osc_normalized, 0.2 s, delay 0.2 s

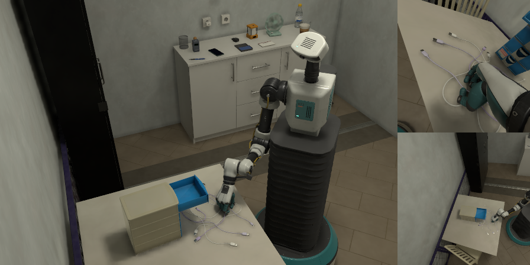R 454 -240 -6, 2 16 -99, 99 -12 0, 6, tips 18 33 105, 18 64 107, 7 44 73, -10 41 64, -22 40 58. Camera 1717 260 1415, -73 -37 -57, -42 90 -5

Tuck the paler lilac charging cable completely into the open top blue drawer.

[0.000, 0.000, 0.000, 0.000, 0.000, 0.000, 1.00, 0.006, 0.049, -0.025, 0.009, -0.047, -0.025, 0.000, -0.001, -0.010, 0.000, 0.002, -0.007, 0.001, 0.002, -0.007]
